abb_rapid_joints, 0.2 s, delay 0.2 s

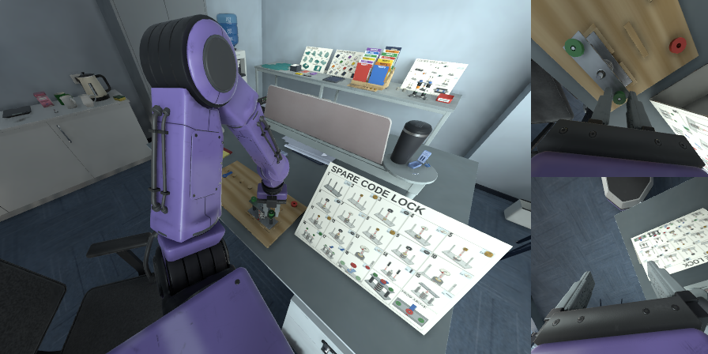R joints 152 27 59 75 12 -137 92, 461 -165 461, 0 0 -100, 0 100 0, 94. L joints 165 16 -26 131 -6 -33 -135, 345 398 88, 0 0 -100, 80 -60 0, 28. Torso joints 653. Base. Head 56 42. Camera 97 69 626, 42 62 -67, 83 -56 0
T_ROB_R: MoveAbsJ [151.8,26.8,58.8,75.1,11.7,-136.5,92.1], vmax, fine, tool0;
T_ROB_R: g_MoveTo 94.0;
T_ROB_L: MoveAbsJ [164.5,16.1,-26.0,131.1,-6.4,-33.2,-135.2], vmax, fine, tool0;
T_ROB_L: g_MoveTo 28.3;
Set_torso [653.4];
Set_base [0.0,0.0,0.0];
Set_head [56.1,41.9];

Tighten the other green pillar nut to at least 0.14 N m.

T_ROB_L: MoveAbsJ [159.9,7.1,-28.1,131.2,15.7,-32.4,-101.3], vmax, fine, tool0;
T_ROB_L: g_MoveTo 27.8;
Set_base [0.0,-0.1,0.0];
